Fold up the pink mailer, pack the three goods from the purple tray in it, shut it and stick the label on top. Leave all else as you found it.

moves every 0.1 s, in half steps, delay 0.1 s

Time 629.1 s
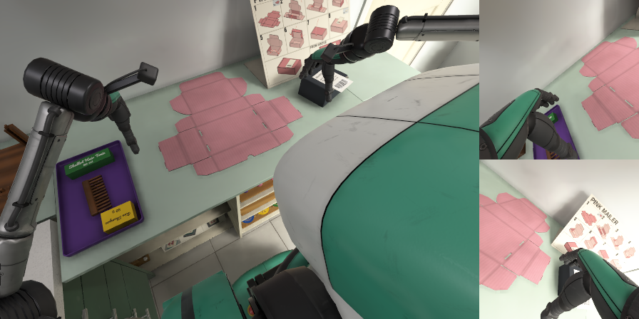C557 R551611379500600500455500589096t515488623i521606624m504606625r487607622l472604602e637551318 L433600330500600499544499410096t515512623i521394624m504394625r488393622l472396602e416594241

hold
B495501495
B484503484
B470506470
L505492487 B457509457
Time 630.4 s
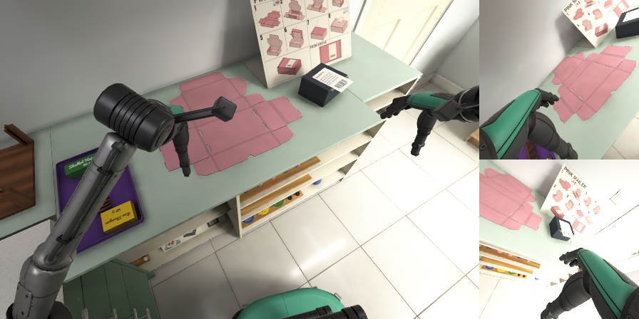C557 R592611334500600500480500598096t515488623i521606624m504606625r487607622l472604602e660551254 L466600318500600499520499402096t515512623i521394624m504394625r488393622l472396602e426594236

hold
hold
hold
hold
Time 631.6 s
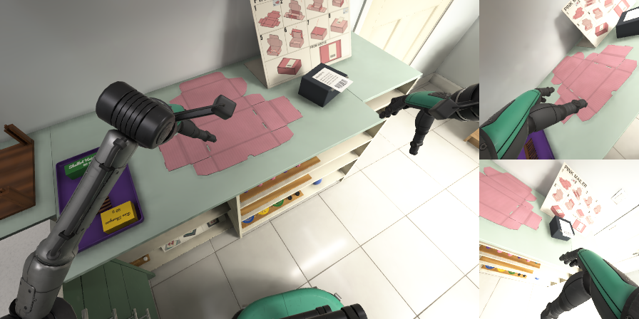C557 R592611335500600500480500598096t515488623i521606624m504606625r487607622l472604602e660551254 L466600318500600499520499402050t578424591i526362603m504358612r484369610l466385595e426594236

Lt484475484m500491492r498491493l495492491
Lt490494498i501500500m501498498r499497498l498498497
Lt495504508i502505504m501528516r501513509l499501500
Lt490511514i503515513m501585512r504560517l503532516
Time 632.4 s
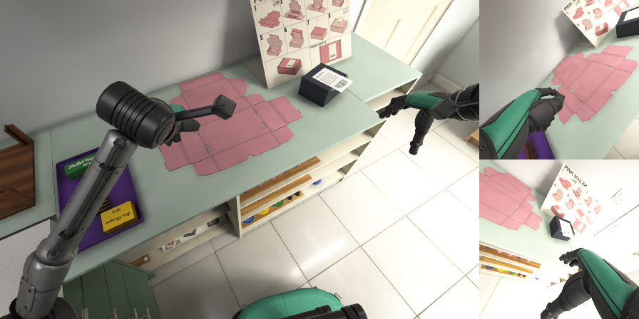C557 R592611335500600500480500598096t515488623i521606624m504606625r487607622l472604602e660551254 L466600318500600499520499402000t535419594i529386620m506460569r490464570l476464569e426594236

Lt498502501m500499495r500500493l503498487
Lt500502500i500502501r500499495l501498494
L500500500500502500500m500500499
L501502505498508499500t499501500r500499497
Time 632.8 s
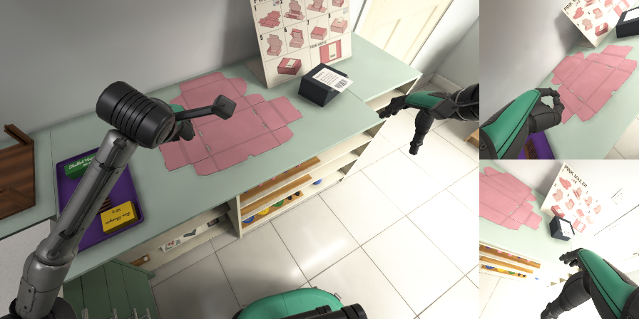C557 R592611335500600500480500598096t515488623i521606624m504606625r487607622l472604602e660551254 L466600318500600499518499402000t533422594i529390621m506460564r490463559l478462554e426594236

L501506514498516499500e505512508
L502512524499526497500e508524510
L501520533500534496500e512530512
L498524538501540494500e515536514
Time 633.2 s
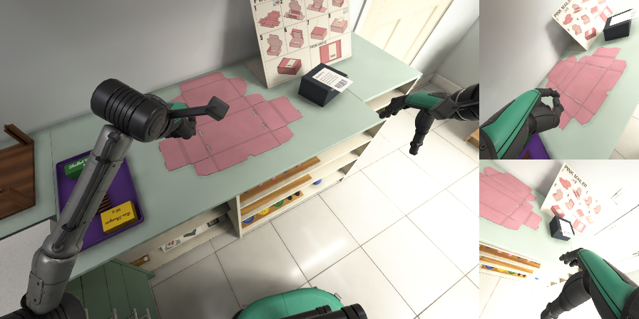C557 R592611335500600500480500598096t515488623i521606624m504606625r487607622l472604602e660551254 L466603324502600498497498400000t532422594i529390621m506460564r490463559l478462554e428598238

L495532544505544491500e518542513
L489540549511546490500e520548510
L481548551518546490500e520552505
L476556548521542489500e521554503
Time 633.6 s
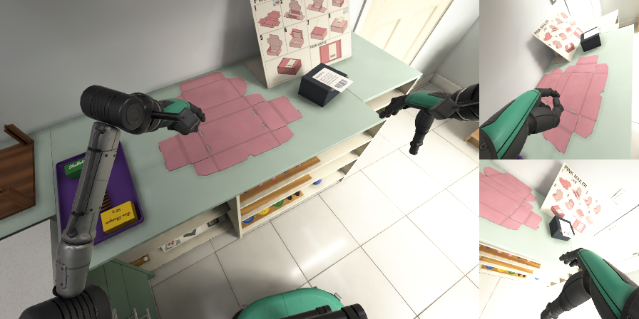C557 R592611335500600500480500598096t515488623i521606624m504606625r487607622l472604602e660551254 L463613335510599505463508407000t532422594i529390621m506460564r490463559l478462554e432608241

L472562546524534491500e523554500
L468566542526526492500e524552496
L465568535525520494500e523548493
L467566527522514494500e520542493
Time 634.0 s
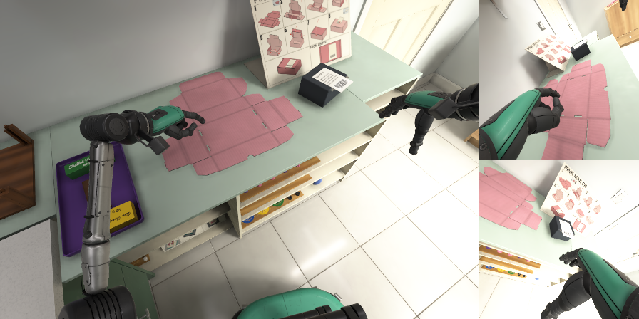C557 R592611335500600500480500598096t515488623i521606624m504606625r487607622l472604602e660551254 L457625343517597518448525418000t532422594i529390621m506460564r490463559l478462554e438619241

L474556520518510497500e517534491
L478544513514506499500e511524493
L486526508
L496510502503500499500
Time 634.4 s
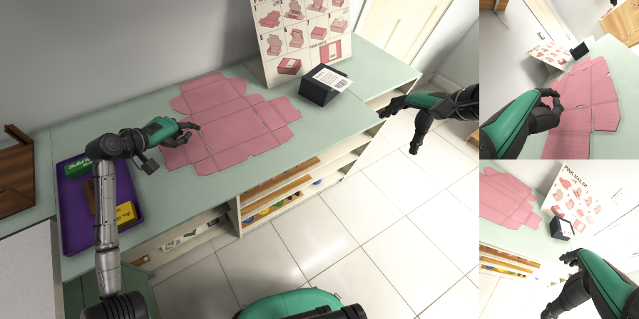C557 R592611335500600500480500598096t515488623i521606624m504606625r487607622l472604602e660551254 L452635347520594527445534424000t532422594i529390621m506460564r490463559l478462554e440624240

L500500500
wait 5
L501498498
hold
hold
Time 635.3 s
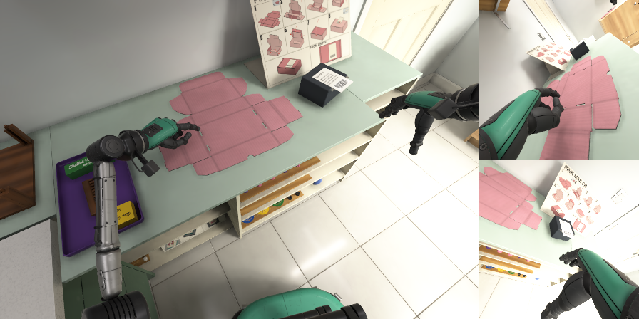C557 R592611335500600500480500598096t515488623i521606624m504606625r487607622l472604602e660551254 L453635347520594527445534424000t532422594i529390621m506460564r490463559l478462554e440625239

hold
Rt511507502i500505498m500502500
Rt543533499i502515493m500510498r499506498l499501499
Rt558563483i504529481m500524494r498514495l496506496
Rt542583463i505528479m500538483r497527485l492513490
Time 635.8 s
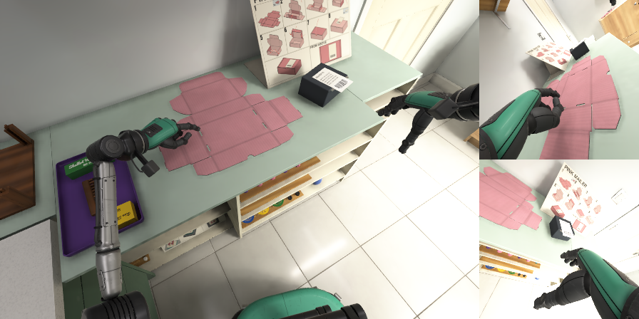C557 R592611335500600500480500598086t559520621i523622616m504619623r486614619l471605602e660551254 L453635347520594527445534424000t532422594i529390621m506460564r490463559l478462554e440625239

Rt498583454i504523479m500533480r496529481l491515487
Rt482552469i502512488m501514489l493512488
Rm501507492r498509492
Rt489507498i500502497r500503496l497504495
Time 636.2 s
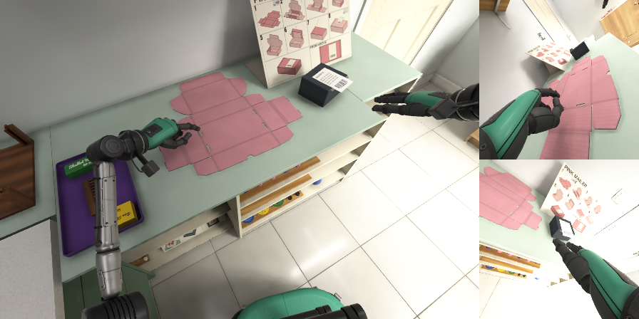C557 R592611335500600500480500598031t561600577i527642599m505650605r483643600l462619591e660551254 L453635347520594527445534424000t532422594i529390621m506460564r490463559l478462554e440625239

Rr500501498l498503496
R502498501i500501499l499503496
R510496503502502501500t499501498i500501499r500499500
R519492507502506504500i500501498r499504495
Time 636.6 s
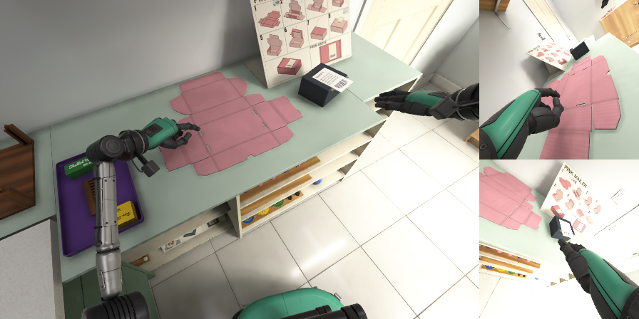C557 R593611335500600500481499598029t555603575i526642599m505653602r483640603l461619590e661552253 L453635347520594527445534424000t532422594i529390621m506460564r490463559l478462554e440625239

R531490511503510507500i500501498
R541488513507512509500i500501499
R549488515508514510500i500501499r500503496e523534477
R552490517507516511500e523538477
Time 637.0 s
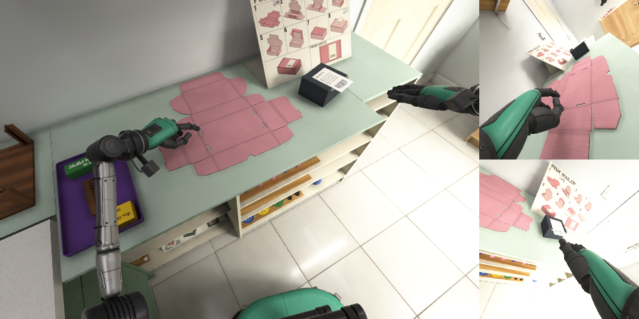C557 R602608339492600506491494599029t556604574i526642599m505653602r482642601l461619589e666558249 L453635347520594527445534424000t532422594i529390621m506460564r490463559l478462554e440625239

R551494519505516515500i500501498r500499500e525554482
R547500519506516517500r500503496
R540506522506516517500i500502497 L500500500
R526514523505512519500i500501499e512578503
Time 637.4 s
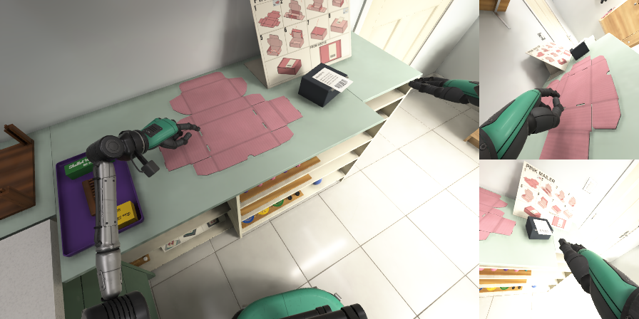C557 R610608343481598510502490599028t556604574i526641601m505653602r483641602l461620589e671573246 L453635347520594527445534424000t532422594i529390621m506460564r490463559l478462554e440625239

R508520526502508520500i500500499e507590516 Le500500500
R485522528502504520500i500501499e495594532 Le500500500
R462528533500500519500e483594544
R433522537501496517500i501501498e471582560
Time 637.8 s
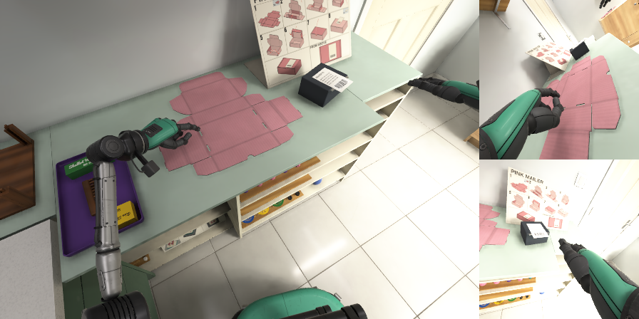C557 R606613350466593512507490599028t556604574i526641600m505653602r483642601l461620589e670593253 L453635347520594527445534424000t532422594i529390621m506460564r490463559l478462554e440624239

R408520536499492513500i501502498e459572573
R384514533499486509500i501503496e445560584
R363502530501482505500i500502497e433542588
R350492520504480500500e421524593
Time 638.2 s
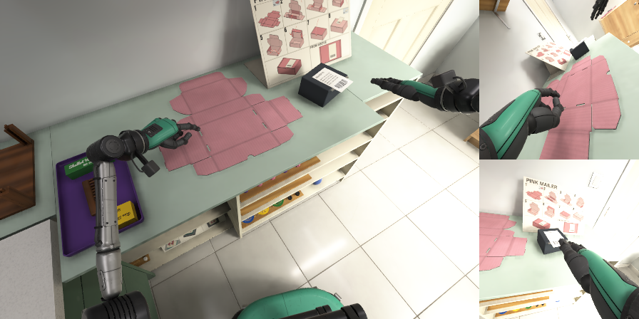C557 R577616357459591506496491600029t556604574i527643597m505653602r483642601l461620589e657606270 L453635347520594527445534424000t532422594i529390621m506460564r490463559l478462554e440625239

R345482510506480494500e419504589
R344476500509478489500e415488584
R347468490514478485500e411478575
R357464482516480484500e413468564
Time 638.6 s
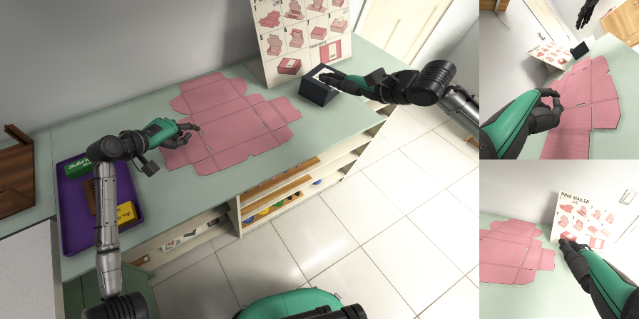C557 R547611355465593506480486597029t556604574i527643597m505653602r483642601l461620589e637604288 L453635347520594527445534424000t532422594i529390621m506460564r490463559l478462554e440625239

R371462474519482481500e417458553
R387464470519484481500e423454543
R404468470520488482500e431454533
R420472473519490484500e439456524
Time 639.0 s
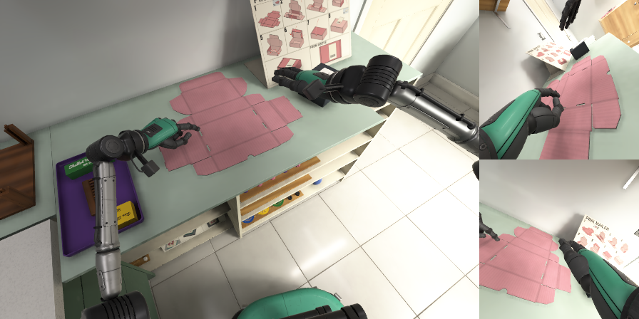C557 R521603348479596518465475590029t556604574i527643597m505653602r483642601l461620589e620594298 L453635346520594527445534424000t532422594i529390621m506460564r490463559l478462554e440625239

R434476477516492484500e449460516
R451480480514494488500l499503497e459468510
R465488484512496491500e471478506
R480492490508496495500e485486502
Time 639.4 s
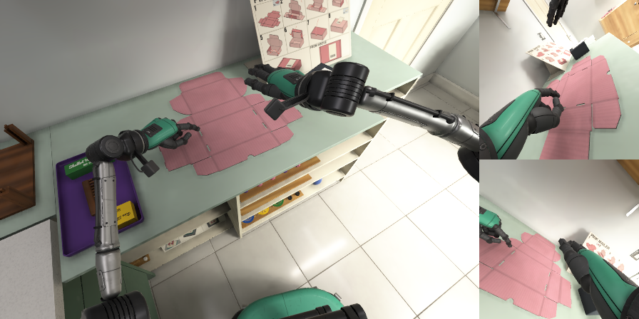C557 R511599344486595527459469586029t556604574i527643597m505653602r483642601l460622586e610587300 L452635347520594527445534424000t532422594i529390621m506460564r490463559l478462554e440625239

R493494496l500502497
Rr500499500l500501498
Rr499503496l500500499
Rl500499501
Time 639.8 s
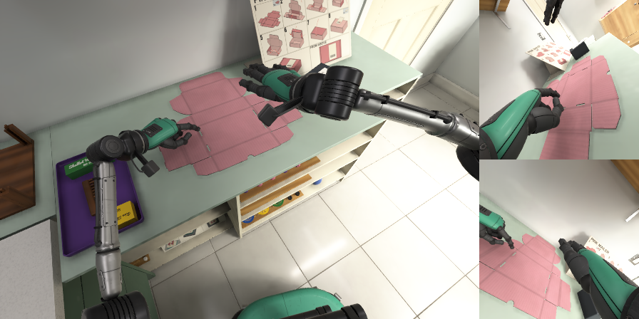C557 R511599344486595528458469585029t556604574i527643597m505653602r483641603l460623584e610586300 L453635347520594527445534424000t532422594i529390621m506460564r490463559l478462554e440624239

hold
hold
Rr500503496
R501498498
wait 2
R487558518
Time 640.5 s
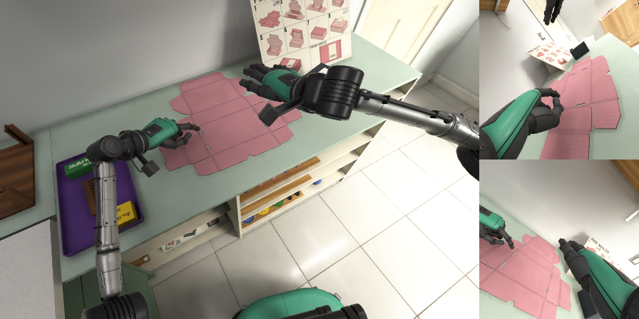C557 R511600345486595528458468585030t556604574i527643597m505653602r483642601l460622585e610586300 L453635347520594527445534424000t532422594i529390621m506460564r490463559l478462554e440624239

R473614533504500500500 L502506504
R468634537e482558499 L511536525499500502500
R471624536503502502500e480552495 L517560543498500503500
R476616532503502502500e478550494 L515564533
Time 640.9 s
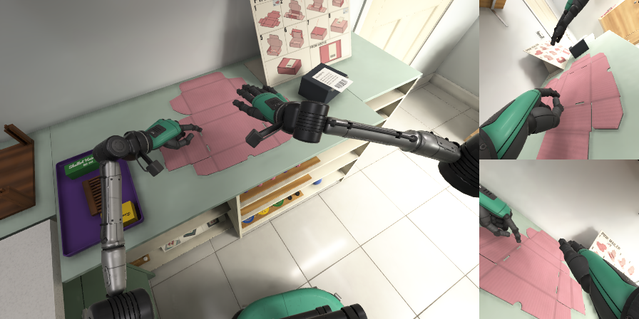C557 R504627352486594530459467585030t556604574i527643597m505653602r483642601l460622585e606598300 L455644352519595526444532423000t532422594i529390621m506460564r490463559l478462554e444625243

R480604525505500503500e479546492 L509550512499500502500
R483596518e480544490 L503540499
R486584515e480538490 L501528498499500502500
R492574509503500499500e485532491 L500518500
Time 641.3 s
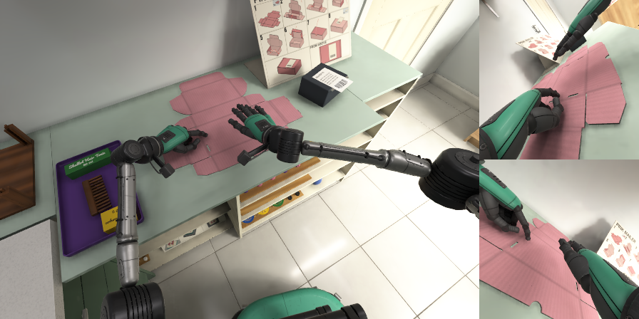C557 R500647356485594531459465584030t556604574i527643597m505653602r483642601l460622585e601607298 L455651353519595526444532423000t532422594i529386620m506460564r490463559l478462554e446627244

R496566507e491528492 L500514500i500504501
R498558503e493524491 L502512501
R501552503
R501540503 Lt501500500i499507503
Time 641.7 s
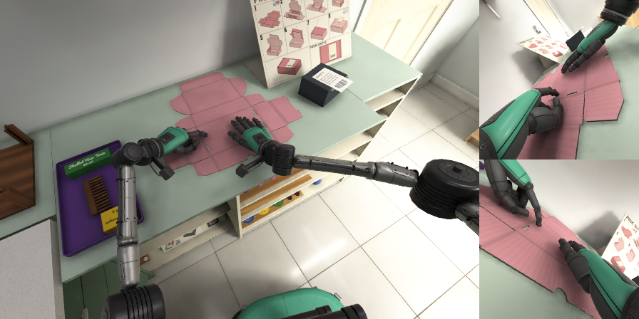C557 R500658356484593533459464583030t556604574i527644596m505654601r482644598l460622585e600612296 L455651353519594527445533424000t532422594i529386619m506460564r490463559l478462554e446628243

R502536501 Li499507503
R502530501m500500501r500500499 Li500508504
R501524503m499497504r500496504 Li500506503
Ri500498503m499497504r500496504 Li500508503
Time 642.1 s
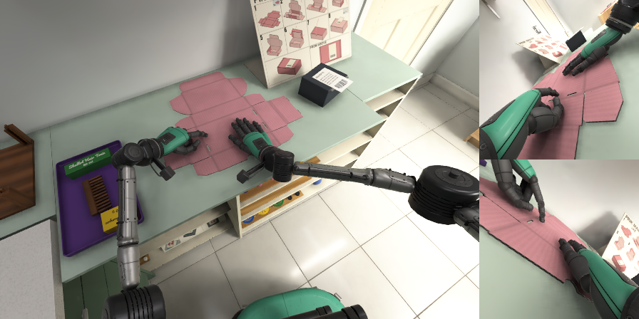C557 R500660356484592536459461582032t556604574i527646593m505657598r482647595l460623585e599614295 L455651353519594527445533424000t533422594i528387620m506460564r490463559l478462554e446628243

Rt500500501m500496506r500496504 Li500508503
R502520501i500497504m500495506r500498501 Li501509503
R501520494i500496505m500496505r500495504 L501512494i501510504
R503520483r500495504 L501512482i501511504
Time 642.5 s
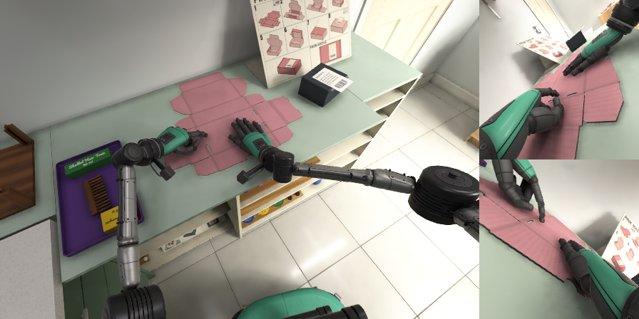C557 R500660356483592536459460582032t555604574i526646594m504656599r482647595l460623585e600614295 L455651352519594527445533423000t533422594i528386620m506460564r490463559l478462554e446628243

R504520474m500495506r500495503 L502512473495500504500
R504520465i501496505r501496502 L503510467
R505520456490498497500i501495506m500494507r500498499 L502512457496500502500
R506520450m500493508r500499499e517502499 L502512450496500502500i501513504
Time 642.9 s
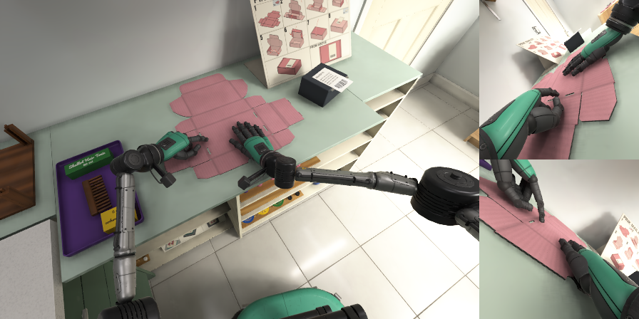C557 R501660350483592536459461582032t555604574i527646594m504657598r482646593l460624584e603616294 L456651345519594527446533423000t533422594i529386620m506460564r490463559l478462554e443631235

R506520443490498497500t501499501r500498501l500499502e517502499 L504512442
R506518436i501494507m500491510e516508496 L505512433496500502500i500514505
R508518428491498495500r500498503e517512494 L505512426496498502500i500515505
R508520424491496495500i501493508m500490511r500498504l501496504e517512491 L505512421i499516505
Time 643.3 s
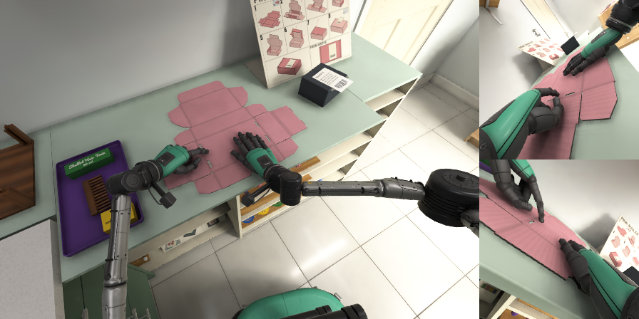C557 R502660337482592535458461582032t555604574i527646594m504656598r482646593l460624584e607617294 L458650332518594529447534422000t533422594i530387620m506460564r490463559l478462554e439633221

R508520421i500493508m500489511l501496504e514512492 L507512418493500503500
R508520421491498495500i500492508m501489512r501498504l500497503e510512492 L506512420493500503500
R507522425491498495500i500492508m500489512r501498504l500499501e507514492 L506514424493500503500i499516505
R509522431i500491509m500488512e505514491 L505514429493500503500i499517505
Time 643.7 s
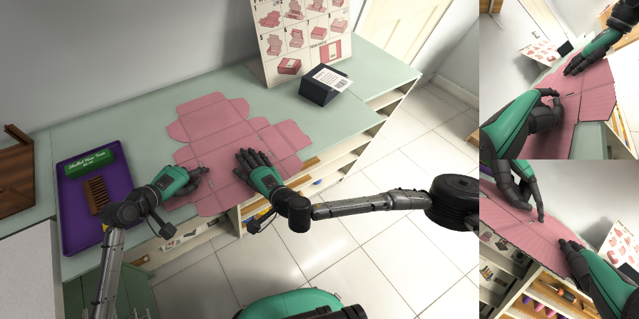C557 R504659319481591536457460581031t556604575i527644595m504655600r482646595l460623585e610620292 L460650314518594529448534421000t533422594i529387620m506460564r490463559l478462554e436632203

R507522437490498494500e504512493 L506514436493500503500
R507522446490496494500m500488512r500497504 L505512445493500503500i499518505
R506522455m500488512 L503514455493500503500
R505522461i500491509r500497504l499500500 L502514462i499519505
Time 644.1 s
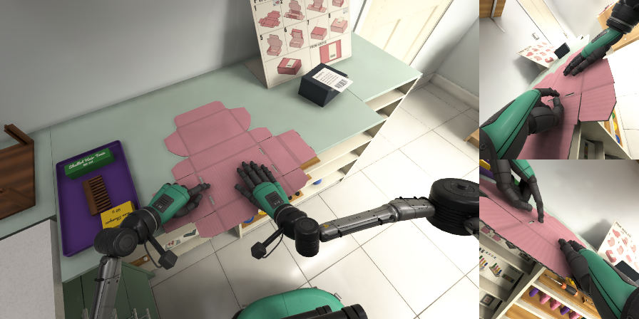C557 R505659309480591535456459580031t556604575i527644596m504655600r482646596l460622586e611622290 L462650303518594529450534421000t533422594i529388620m506460564r490463559l478462554e437631191

R505522468m500487513r500496505 L501514468
R505522473i500491510 L501514475i499520505
L499514486
R503522490r500497504 Li499521505
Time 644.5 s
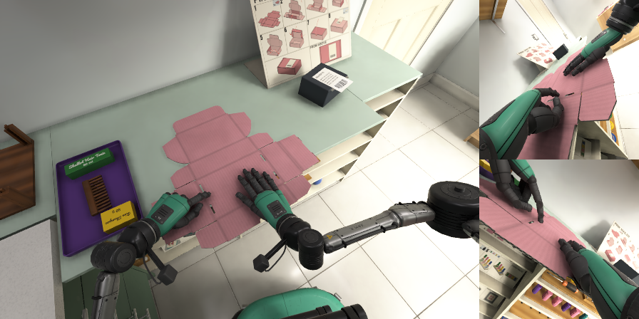C557 R506659306480591535456459580031t556604575i527644596m504654600r482646596l460623585e610623290 L462650299518594529450534421000t533422594i529388620m506460564r490463559l478462554e439632186

Rm501486514
Rr500497503l501500500
R503518495r500496504 Li499522505
R503500495i499491509m500485514
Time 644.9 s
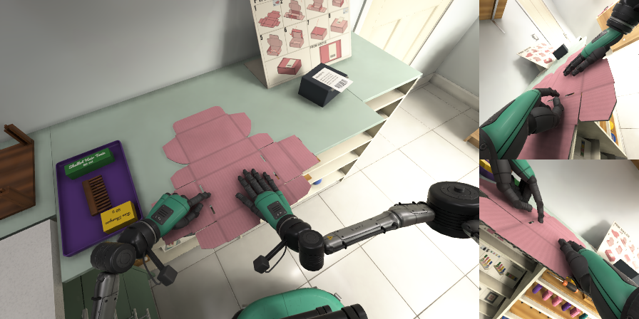C557 R506659305481592535456460580030t556604575i527643598m505653602r482644598l460623585e610623290 L462650299518594529450534421000t533422594i529389620m506460564r490463559l478462554e439632186

R503482495t500500499r500496504e498484511
R502478497i499492507r500498501 Li498522505
R499482497m500490508r500501498
R498490487i500504497m500496504r500504495
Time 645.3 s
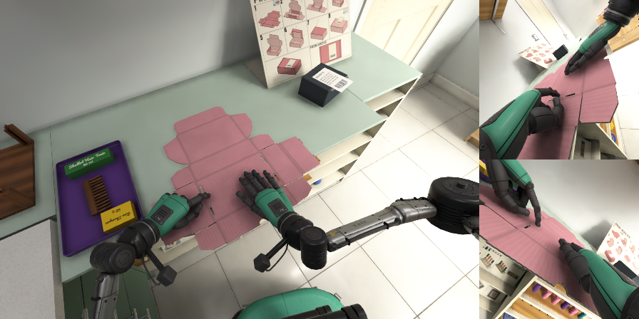C557 R506654305482593532455463581020t556604574i526634606m505643611r483639605l461623585e610621291 L462650299518594529449534421000t533422594i530390621m506460564r490463559l478462554e439632186

R499502478i500508493m500500501 Li498522505
R499530483i500507493m500502499r499505495
R497552493i500504495m500501498 Li497522506
R498544499m501498501
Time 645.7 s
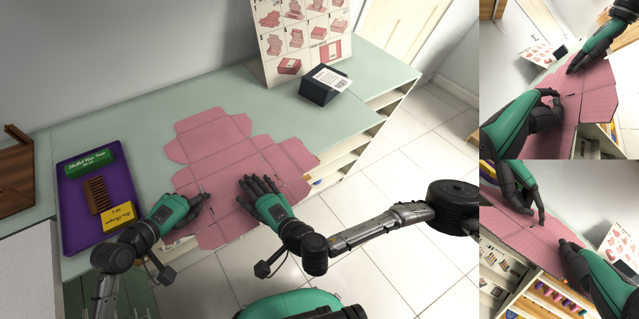C557 R506658301481592533455462581029t556604574i526643597m503653603r482644599l461623585e609623290 L462650299518594529449534421000t533422594i529390621m506460564r490463559l478462554e439632186

Rm502495505r500501498e500500500
Rm502493508r500499500
Ri500497503
Rm503492509r500499500l499500500 L497514498
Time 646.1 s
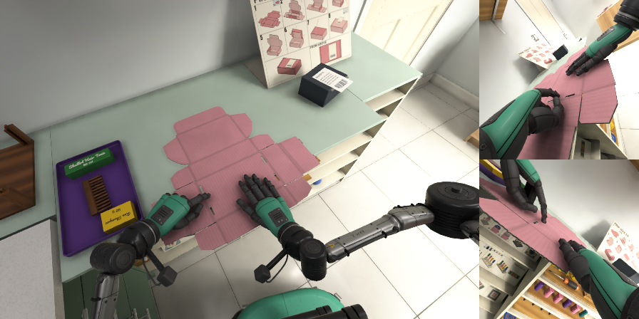C557 R506659301481592535456460580032t556604574i526645594m503655600r482646596l461623585e609623290 L462650299518594529449534421000t533422594i528390622m506460564r490463559l478462554e439632186

Ri501497504m503491510r500499501 L498496499
Ri501498503r500499500 L498476499i499521505
Ri501497504m503490511r500498501 L497474498495500504500i499520503
Ri500496504r500499500 L490478501499500502500i499510501
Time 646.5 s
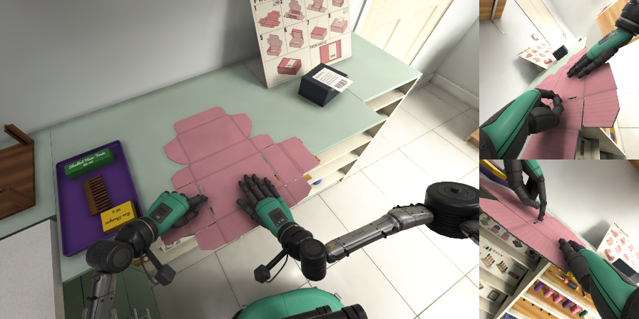C557 R506659301481591536456459580031t556604574i527645595m503655600r482646596l460623585e609623290 L462645298517595527449532420000t533422594i527412626m506460564r490463559l478462554e437630187

Ri500496504r500498500 L447470510505506496500i501492498
Ri500496505m503490511r500500498 L402462523510512492500i501485497
Rm503489511r499500497 L393472546511516490500i501486497
R499518502491498495500m504490511r500499499 L406490567511516490500i501488497
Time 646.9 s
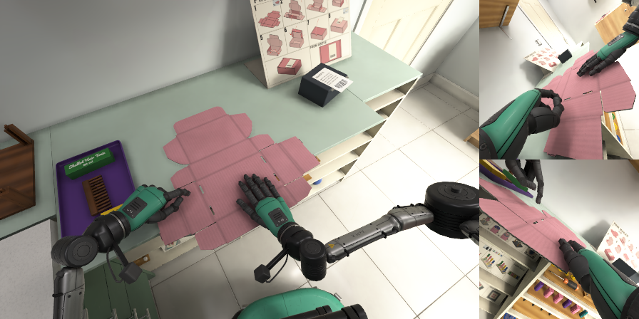C557 R506659301481591535456460580031t556604574i527645595m503655600r482646594l460623585e609623290 L446639303523592531445539426000t533422594i528398624m506460564r490463559l478462554e434628194

R499522506497498498500i501496505r500500501 L421502581505514491500i501492498e477474593
R497526510503498502500i501495506m504489511r500501501 L433510585501512491500
R495530513513500505500t502499501m504488511r500500501l501500500 L442522584500512493500
R493536519523500509500t502499501i500494506r500498503l501499501 L459546580502512492500
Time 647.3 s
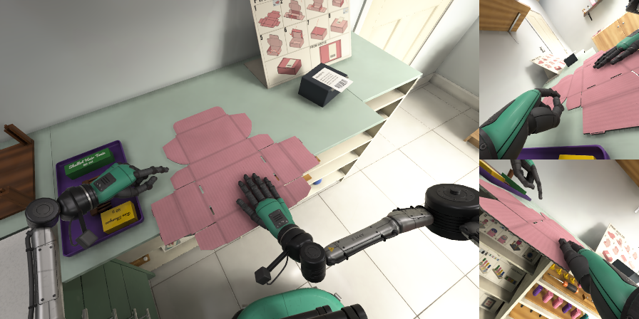C557 R505661303474585546460447575029t557604573i528643598m505652603r482646595l460623585e610625289 L429642322534589531440546434000t533422594i529391622m506460564r490463559l478462554e431624217

R490540524531500511500i499494505 L477558570503512490500
R489540531536500514500t499500501i499495504m503490509e488520488 L491540542
R488540532536498514500i499497503m503492509e482518491 L498516515500502500500
R488534528529500510500t498500502i499496504e480514490
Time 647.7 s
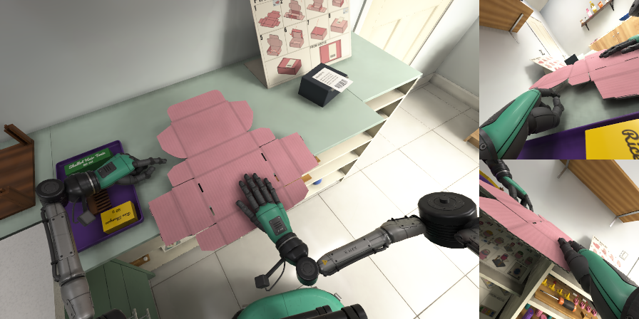C557 R502665308462562568470422555029t558604573i527643597m505653603r482645597l460623585e608630286 L427648328539587530439549438000t533422594i529391622m506460564r490463559l478462554e435623232

R490528524519500507500t497500502m503491509
R493522519507500500500t496500502m503492508
Ri500497503l499500500
Ri500497504 L500504504
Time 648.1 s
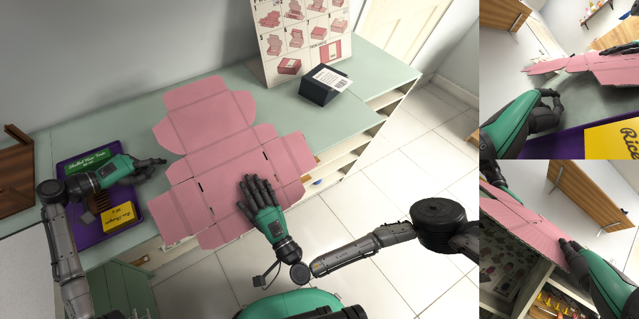C557 R501665310459554573474416548029t556604574i527643597m504653603r482645597l460623585e605632284 L427648328539587530439549438000t533422594i529391622m506460564r490463559l478462554e435622232

Rt497500502
Rt496500502
Rt496500503m504492508r501499501l500500501
L497506505
L496508507
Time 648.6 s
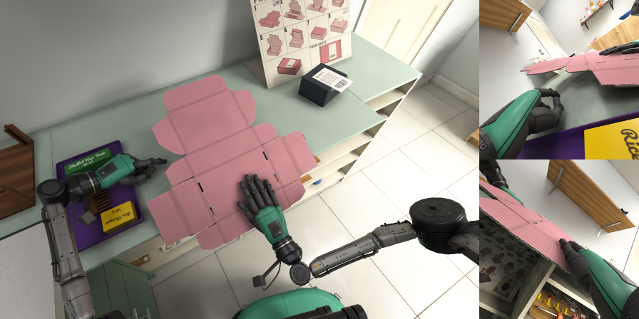C557 R501665310459554573474416548029t555604574i526643597m504653603r482645597l460623585e605632284 L427648328539587530439549438000t533422594i529391622m506460564r490463559l478462554e435622232

Rt497500502m504492507r501499502
Rl501498502
Rt498500502
Rm504492508r500499501l501499501
